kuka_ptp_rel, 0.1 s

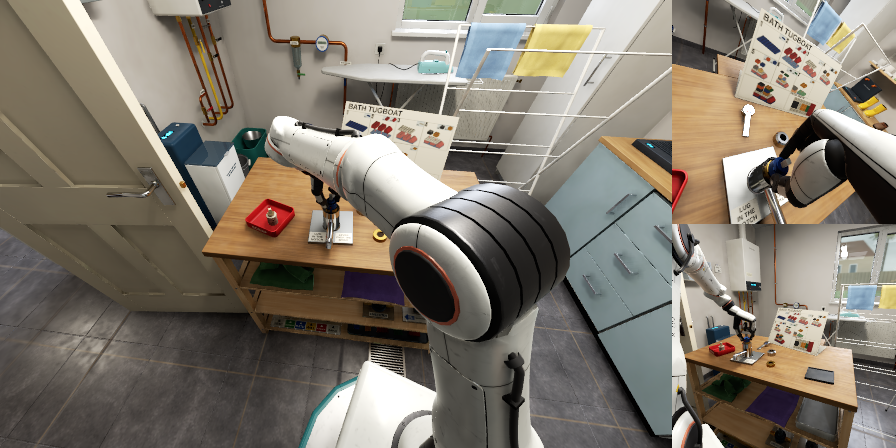R joints -54 22 87 -61 80 70, 523 430 132, 0 2 -100, 91 -42 -1, 14, tips 22 43 176, 22 92 177, 9 64 89, -15 61 79, -31 60 72. Torso joints 432. Base. Camera 12 189 647, 61 27 -74, 40 -92 0

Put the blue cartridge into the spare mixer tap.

PTP_REL {A1 0.01, A2 0.04, A3 0.15, A4 0.02, A5 -0.20, A6 0.19}
GRIP(0.3)
